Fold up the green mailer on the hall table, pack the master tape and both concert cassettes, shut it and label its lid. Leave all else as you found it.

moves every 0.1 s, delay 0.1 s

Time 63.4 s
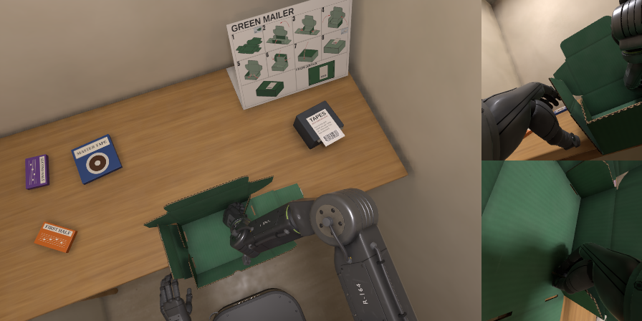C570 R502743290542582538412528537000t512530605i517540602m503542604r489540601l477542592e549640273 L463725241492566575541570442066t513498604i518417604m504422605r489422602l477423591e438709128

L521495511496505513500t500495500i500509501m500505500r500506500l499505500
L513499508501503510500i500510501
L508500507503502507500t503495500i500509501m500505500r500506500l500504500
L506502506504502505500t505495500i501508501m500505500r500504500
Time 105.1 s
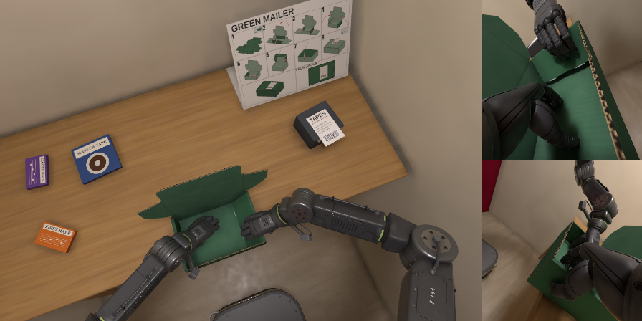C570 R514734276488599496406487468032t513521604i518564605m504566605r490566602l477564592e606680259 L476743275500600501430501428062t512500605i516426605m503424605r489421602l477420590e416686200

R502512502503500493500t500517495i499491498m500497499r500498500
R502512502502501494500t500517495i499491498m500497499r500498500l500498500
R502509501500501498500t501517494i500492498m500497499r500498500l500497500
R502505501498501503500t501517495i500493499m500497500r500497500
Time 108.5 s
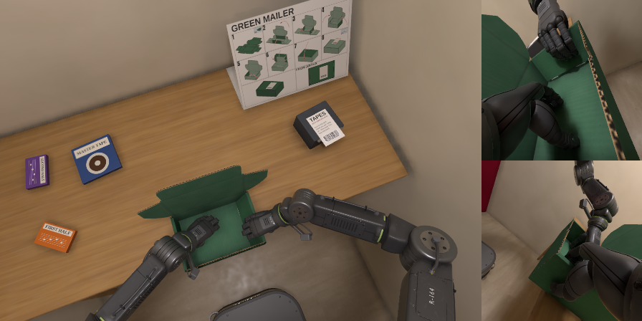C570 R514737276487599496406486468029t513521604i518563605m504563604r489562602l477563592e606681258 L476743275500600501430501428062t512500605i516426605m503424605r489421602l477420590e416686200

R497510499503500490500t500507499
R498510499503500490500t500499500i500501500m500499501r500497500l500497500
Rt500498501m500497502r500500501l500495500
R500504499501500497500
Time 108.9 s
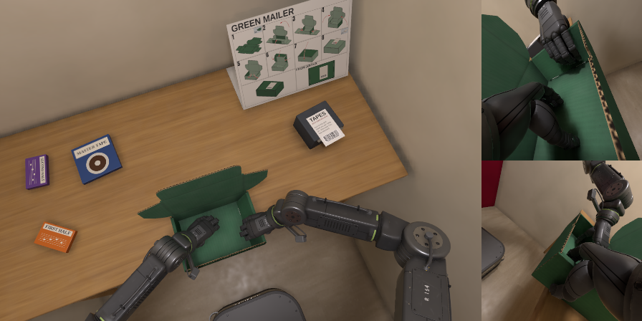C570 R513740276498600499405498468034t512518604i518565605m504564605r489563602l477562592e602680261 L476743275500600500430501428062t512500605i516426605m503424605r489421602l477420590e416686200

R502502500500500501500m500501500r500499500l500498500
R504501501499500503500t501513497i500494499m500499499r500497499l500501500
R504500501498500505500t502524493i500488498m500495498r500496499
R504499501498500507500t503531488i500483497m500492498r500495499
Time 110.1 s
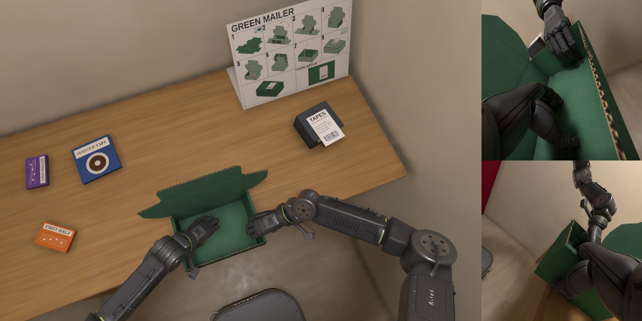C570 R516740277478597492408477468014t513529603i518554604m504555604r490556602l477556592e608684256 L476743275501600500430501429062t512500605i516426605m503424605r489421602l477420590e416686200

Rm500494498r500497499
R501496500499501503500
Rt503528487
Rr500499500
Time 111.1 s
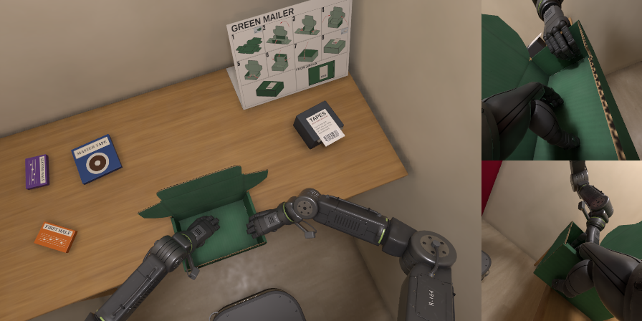C570 R516740277481598490408479468013t513528604i518553605m503554604r490554602l477555592e606683257 L476743275500600500430501429062t512500605i516426605m503423605r489421602l477420590e416686200

R498508501495499480500i499487495r500497499
R498510501495499481500e476493516
R499510501497499485500l500499499
hold
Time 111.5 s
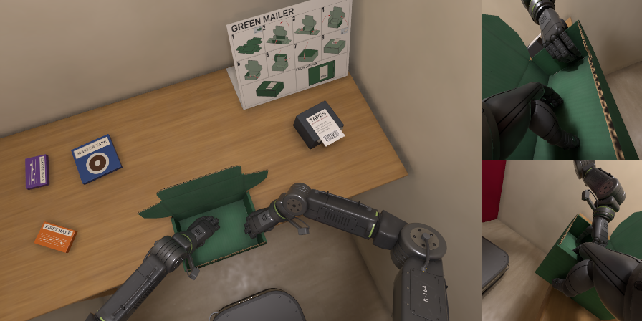C570 R516741277500599485405495468012t513529604i518553604m503554603r490554601l478554592e599681262 L476743275500600500430501429062t512499605i516425605m503423605r489421602l477420590e416686200

hold
hold
hold
R502506500
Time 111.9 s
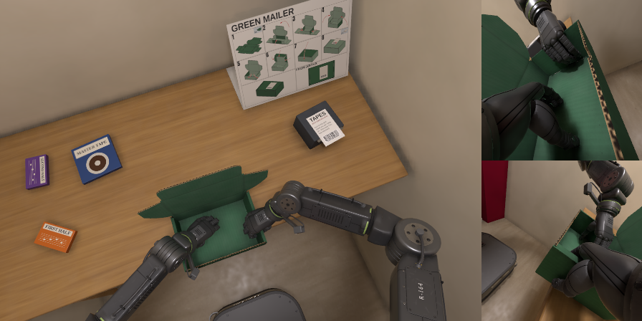C570 R515741277505599484405499467012t513529604i518553604m503554603r490554601l478554591e598680263 L476743275500600500430500428062t512499605i516425605m503423605r489421602l477420590e416686200

R502504500499500500500
R502503500497501504500
R503502501496502510500
R504501501494504514500
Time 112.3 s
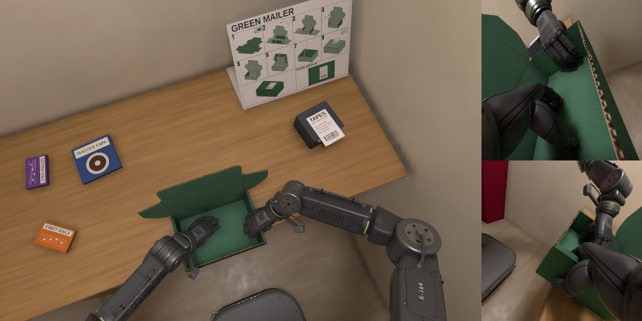C570 R516741277503599483405497468012t513529604i518553604m503554603r490554601l478553591e599680263 L476743275500600500430500429062t512499605i516425605m503423605r489421602l477420590e416686200

R504500501494504516500
R504500502495504512500
R503501501496503508500t503528486i499489496
hold
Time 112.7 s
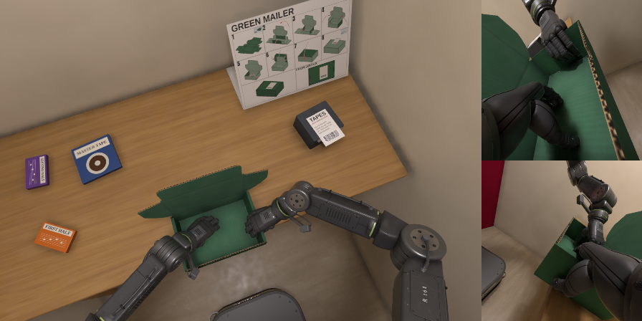C570 R516740277488597479406482470012t513528604i518552604m503553604r490554601l477554591e603683259 L476743275500600500430500429062t512499605i516425605m503423605r489421602l477420590e416686200

hold
hold
hold
R502500500501502504500
R502499499505502508500
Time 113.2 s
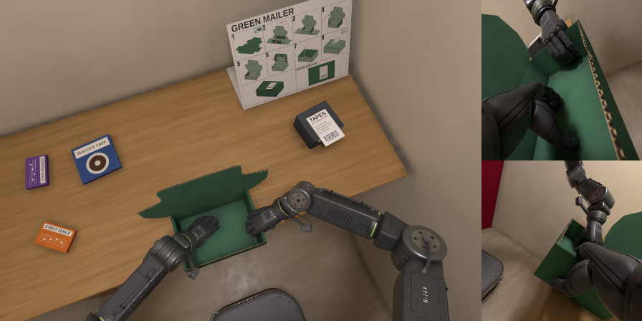C570 R516740277487597480407481470012t513529604i517552604m503553604r490554601l477554591e603683259 L476743275500600500430500429062t512499605i516425605m503423605r489421602l477420590e416686200

R502497498509502511500
R502496498510502513500l501499500
R502495498509502512500
R502496498507502511500r500498500
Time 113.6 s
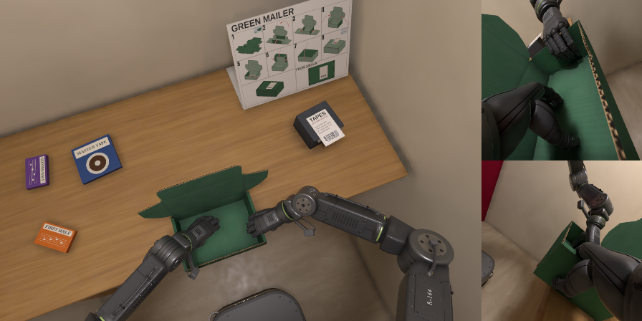C570 R516740277477597489409475468011t514528604i517552604m503553604r490553601l477555591e608684256 L476743275500600500430501429063t512500605i516425605m503423605r489421602l477420590e416686200

R502496499505501510500
R502496499504501509500
R502496499504501509500r500498499
R502495499504501509500l502499500
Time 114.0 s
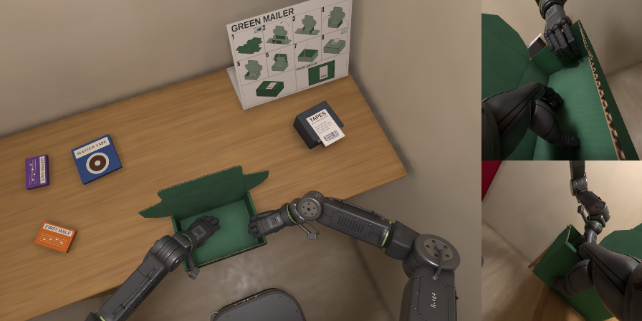C570 R516740277470595494411470467011t514528604i517552604m503553603r490553602l477555591e610685254 L476743275500600500430501429063t512499605i517425605m504423605r489421602l477420590e416686200

hold
Rm500497499
R501497500t500529486r500499500l501499500
hold
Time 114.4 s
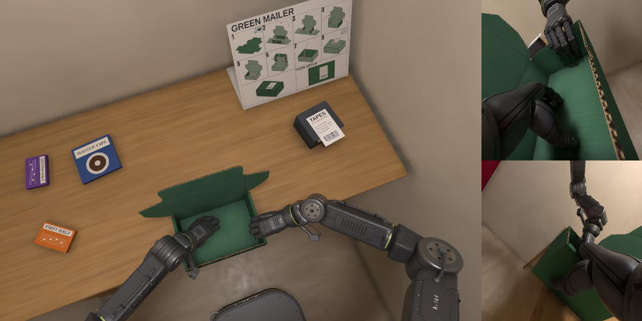C570 R516739277465594497412466466011t515528604i517552604m503552604r490553602l478556591e611686252 L476743275500600500430500429063t512499605i517425605m504423605r489421602l477420590e416686200

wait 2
R500498498500501496500t499515494i500495498m500498499l500499500
R498498497500502490500t501500500i500499500m500499500r500500499l500499500
R497499496500503484500t500499500i500501500m500501500r500501500l500501500e492485516
R496501496501503481500t500498500i500502500m500502500r500502500l500503500
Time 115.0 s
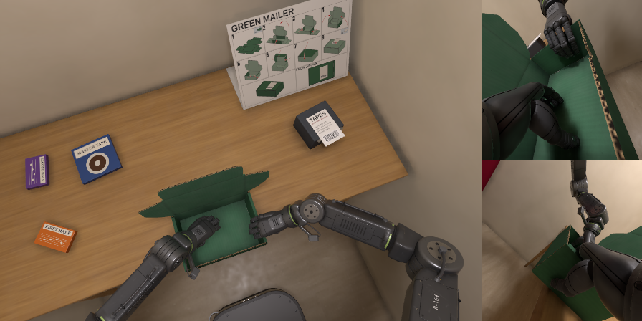C570 R516739277471596498410472467014t514526604i517552604m503553604r490553601l478555591e611683254 L476743275500600500430500429063t512499605i517425605m504423605r489421602l477420590e416686200

R496503497502502481500m500503500
R496503499502501482500m500501500r500502500l500501500
R497503500503501483500i500499500m500499500l500499500
R497503500503501483500t501501500i500498500m500498500
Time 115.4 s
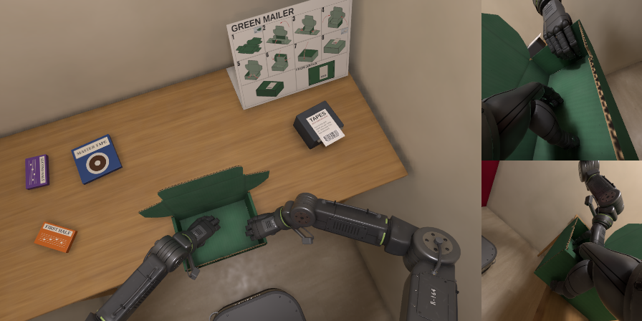C570 R516740276491600500405491469018t514524604i517554604m503555604r490555601l478558591e606680259 L476743275500600500430500429063t512499605i517425605m504423605r489421602l477420590e416686200

R497503499504501483500
R497503499504500483500t499499500i500501501m500500501r500499501l499499500
R498502500503500488500t498499500i500499501m500498501r500497501l499496500
R500501500501500493500i500498501r500496500
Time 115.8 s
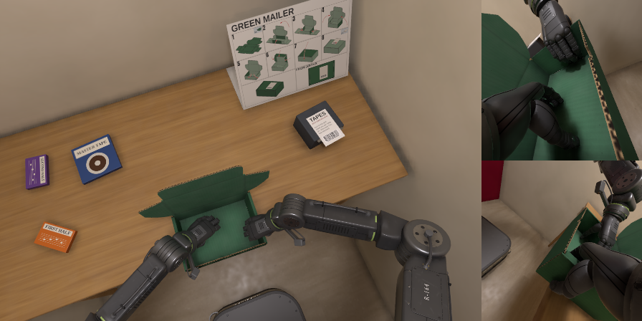C570 R515741276507600503405507469017t514524604i517553604m503553604r490555602l478557591e602679262 L476743275500600500430500429063t512499605i517425605m504423605r489421602l477420590e416686200

Ri500496500m500496501r500495500l500496500
R501500501t500506499i500498499m500499500r500495500l500496500
R502500501499500502500t502518495i500492497m500496498r500496499
R503499501498500505500t503528488i500486494m500493496r501495498
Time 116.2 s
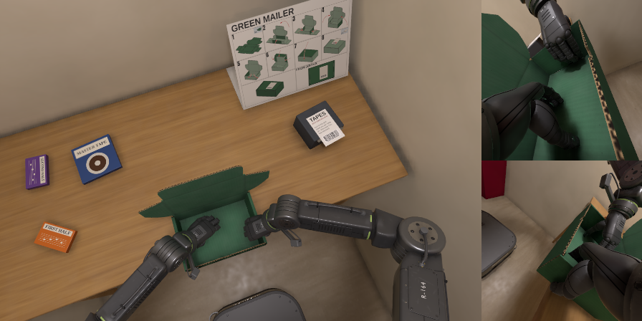C570 R516741276512599504406513469016t513523604i517552606m503552606r489551603l477552592e600678263 L476743275500600500430500429063t512499605i517425605m504423605r489421602l477420590e416686200

R503498501497500508500t503528487i500484493m501491495r501494498
R502497501497500509500t503527487i499484493m501491496l500498500
R501496500497500510500i499488495m500495498r500496499
R501496500497500510500m500494498r500496498l500498500
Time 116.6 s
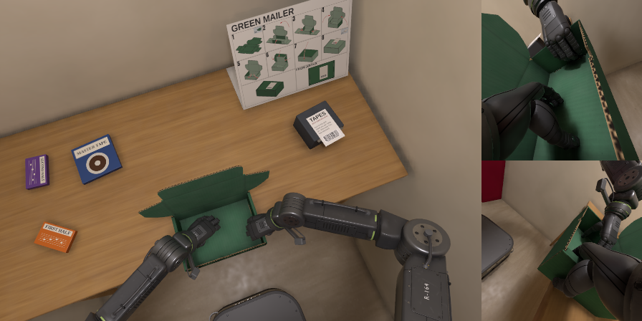C570 R517741276504600501405505469004t513531603i518547603m504548603r490548602l477549592e604679261 L476743275500600500430501429063t512500605i517425605m504423605r489421602l477420590e416686200

R501495501497500510500t503525488i499487495r500495498l500498500
R502495501497500509500i499486494m501493497l500498500
R501495501498501507500t503526488i499485494m500492497
hold
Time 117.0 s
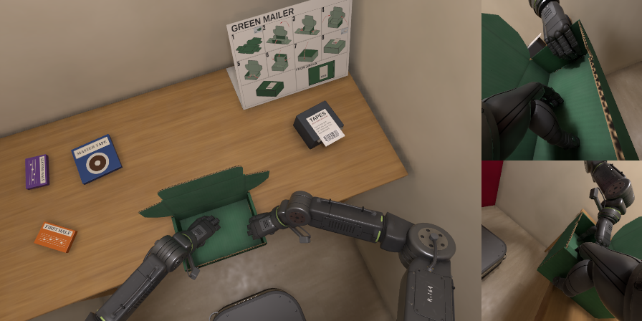C570 R517741276495600498405495469004t513531603i518547604m504548604r489548602l476548592e606680259 L476743275500600500430501429063t512499605i517425605m504423605r489421602l477420590e416686200

Rl501497499
hold
R500497500
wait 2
R499500500496500497500
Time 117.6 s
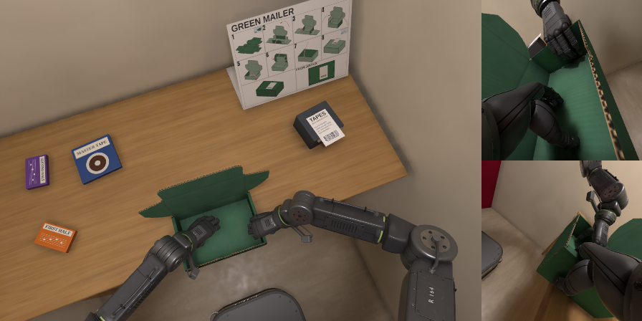C570 R517740276492600497405491469004t513531604i519547605m503548605r489548602l477548592e607680258 L476743275500600500430501429063t512499605i517425605m504423605r489421602l477420590e416686200

R498504501492500493500
R497507501489500489500
R497510501488500488500
R498510501491500491500e481501509
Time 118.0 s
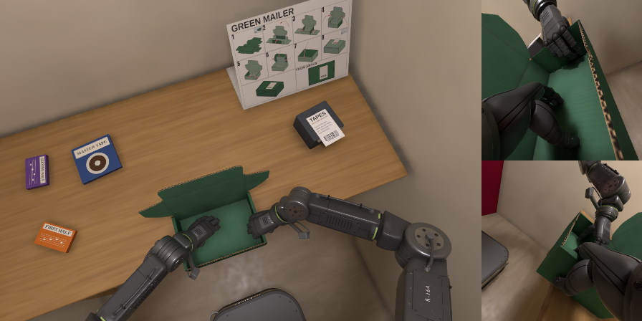C570 R516741276500599488405497469004t513530604i519546605m503547604r489547601l477547592e602681261 L476743275500600500430500429063t512499605i516424605m503422605r489421602l477420590e416686200

hold
Rt503527486
Rt503528486m501494498r501498499
hold
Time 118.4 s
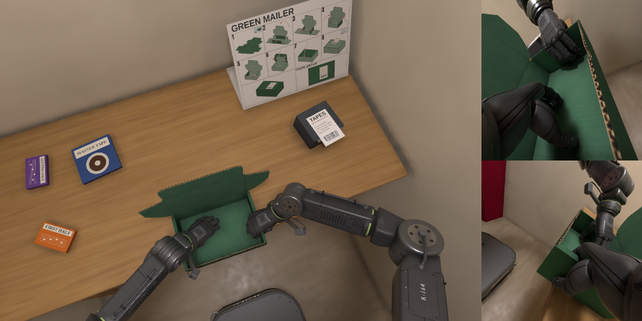C570 R516741276504599485405499469004t514530604i519546605m503547604r489547601l477547591e600680262 L476743275500600500430500429063t511499605i516424605m503422605r489421602l477420590e416686200

hold
R500511499t502526488i498488495m500495498r500499500l500499500
R500514499t502524489i498489495m500496498
R500517499t502522490i498490495
R500518499t501521491i498491496
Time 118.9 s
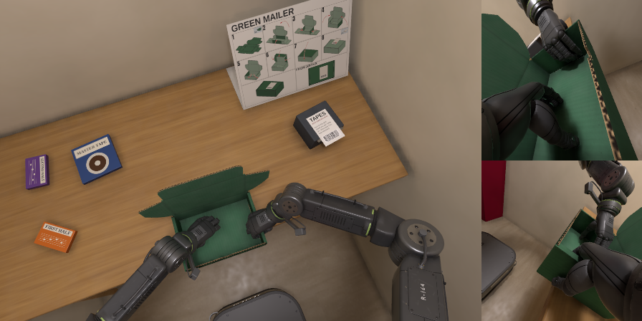C570 R516742277504599485405499469004t514530604i518546605m503547604r490547601l477547592e600680262 L476743275500600500430500429063t511499605i516424605m503422605r489421602l477420590e416686200

R500518499t501521491m500497499
Rt501520492
Ri500492497
hold
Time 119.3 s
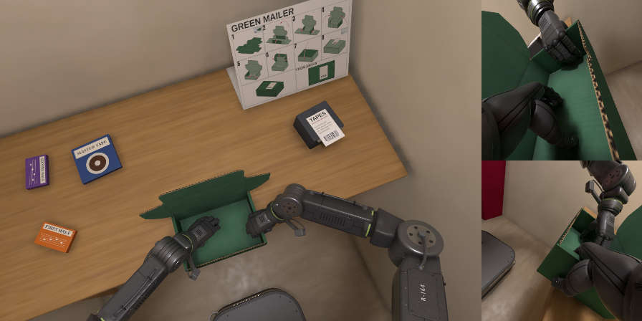C570 R516742277504599487405500469004t514529604i517546604m503546604r490547601l477546592e599680262 L476743274500600500430500429063t511498605i516423605m503422605r489421602l477420590e416686200

hold
R501512499 L500488499t502502500i501497500m501499501r500499500
R501508499 L500466499t502506500i501493500m501495501r500495500l500497499
R501504499 L500444498t501510499i501493500m501491501r500493500l500493497
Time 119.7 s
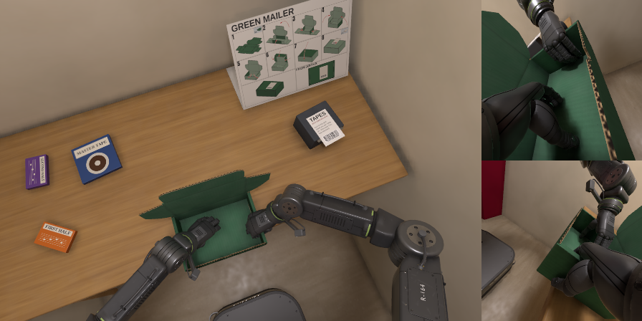C570 R516742277504599487405500469004t515529604i518546604m503546604r490547601l477546592e600680262 L476743274500600500430499429066t512500605i517421605m503421605r489421602l477420590e416686200

R501502499 L499433496t500510499i500493500m500490500r500491500l500493496
R501501499 L494433491i500495499r500493500
Rt501518493 L486439485i500496499
L470455479
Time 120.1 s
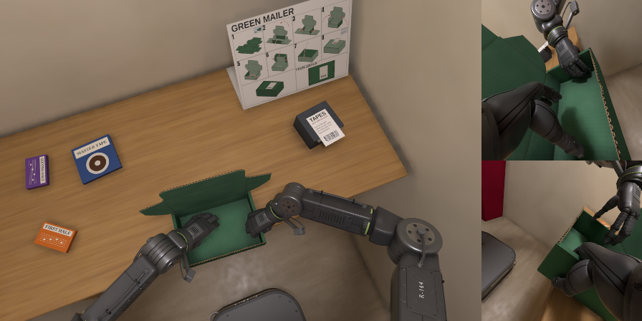C570 R516742277504599485405500469004t514530604i518547605m503547604r490547602l477546592e600680262 L475723273499600499430499429080t512510603i517413605m503410606r489410602l477415587e412679201

R503502499 L454472475
R508502506498502499500 L441486473
R515503515498504499500 L435492472
R521503522498505499500 L434494472e478480450
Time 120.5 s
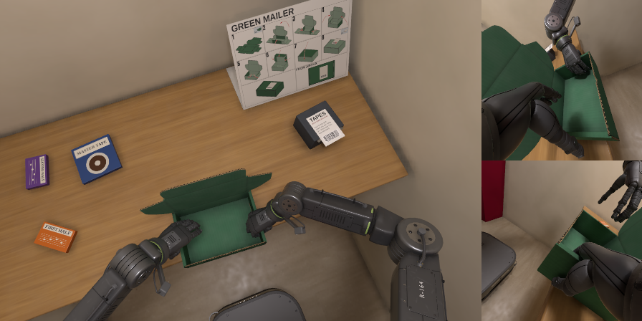C570 R517742279505599485405500470004t514530604i518547605m503547604r490547602l477546592e600680262 L459713265499600499430499429080t512510603i517411604m503410605r489410602l477415587e402671187

R524503526498506500500 L437495474
R526503527499506500500 L454496481
R526503528499506500500 L474498489
R526503528499506499500 L490499495
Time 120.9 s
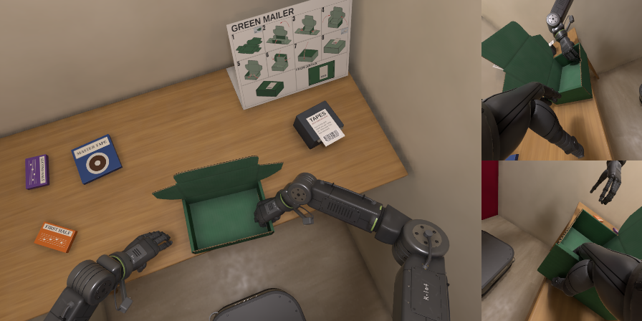C570 R523742286504599484403500475005t514530604i518547605m503547604r490547602l477546592e602679261 L443712259499600499430499429080t512510603i517411604m503410605r489410602l477415587e398667176

R526503528498506499500
R526502527498506499500
R526502527498507500500
R526503527498507500500e500497502
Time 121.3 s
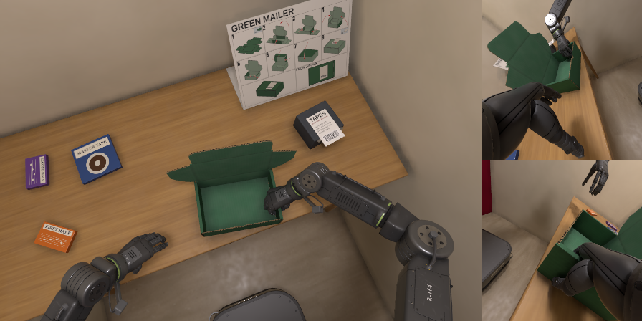C570 R531742295503599484402500481004t514530604i518547605m503547604r490547602l477546592e604678261 L442712258499600499430499429080t512510603i517411604m503410605r489410602l477415587e397666174

R525503526499506500500
R519503519
hold
hold
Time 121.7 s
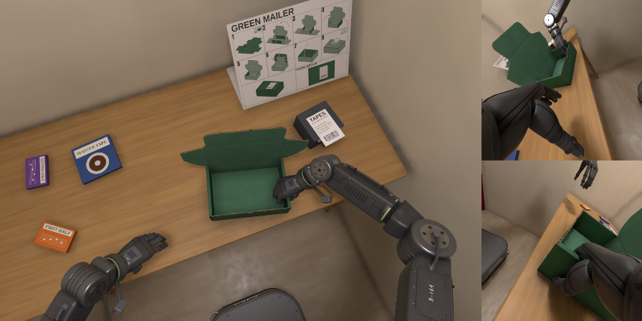C570 R537742303502599484401499486004t514530604i518547605m503547604r490547602l477546592e605677261 L442712258499600499430498429080t512510603i517411604m503410605r489410602l477415587e397666175

R503502500498501499500
hold
hold
R501502499498501500500t501514495i499493497l499500500
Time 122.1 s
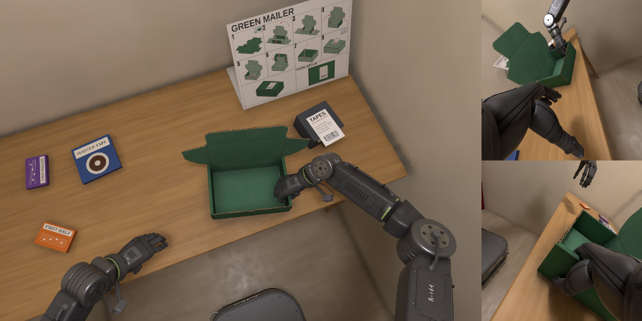C570 R538742303502599484401500487004t514530604i518547605m503547604r490547602l477546592e604677262 L442712258499600499430498429080t512510603i517411604m503410605r489410602l477415587e397666175

R500501500498502500500t500505499i500498499m500499500r500499500l499500500
R500501500498503500500t500499500i500501500m500501500r500501500l500501500
R500498500499503500500
R500485499504502500500i500501500m500501500r500502500l501501500
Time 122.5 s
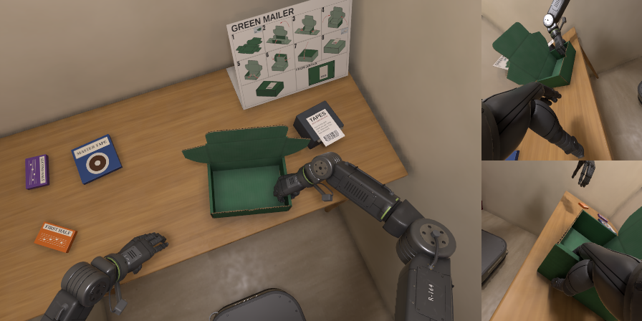C570 R538742304502599483401500489008t514528604i518548605m503548605r490548602l476547592e604677262 L442712258499600499430498429080t512510603i517411604m503410605r489410602l477415587e397666175

R500470498509501501500t500500499i500502500m500502500r500502500l501502500
R501457497512501501500t500496500i500505500m500505500r500506500l500506500
R501450496511500501500t499489500i500511500m500511500r500511500l500513500
R501449496508500501500t499484500i500516500m500515500r500515500l499514501
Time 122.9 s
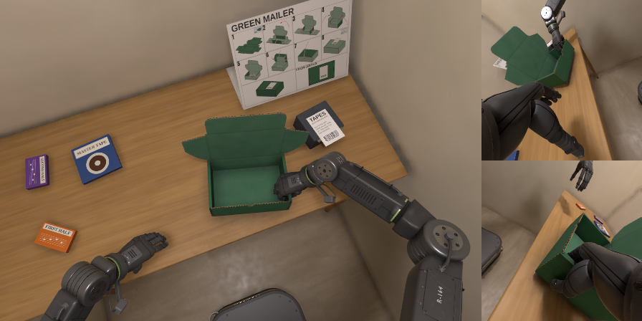C570 R538733304501600492400500490013t514526604i518552605m503552605r490552602l477551592e609674260 L442712258499600499430498429080t512510603i517411604m503410605r489410602l477415587e397666174

R500452496506500501500t499484500i500517500m500514500r500517500l499517501
R500465497504500501500m500512500r500511500l500513500
Rr500506500
Rl501503499
